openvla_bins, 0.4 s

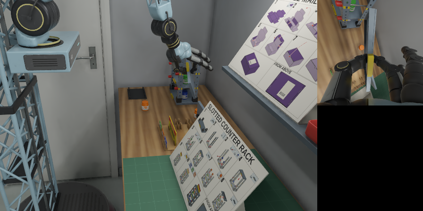R 152 -169 1274, 47 57 68, 88 -30 -37, 0, tips 0 -13 175, 30 95 176, 0 7 176, -30 99 175. Base. Camera 1509, 3 -89 -45

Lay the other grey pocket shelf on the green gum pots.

125 69 165 145 164 79 0 128 128 128 128 128 128 128 128 128 128 128 128 128 128 128
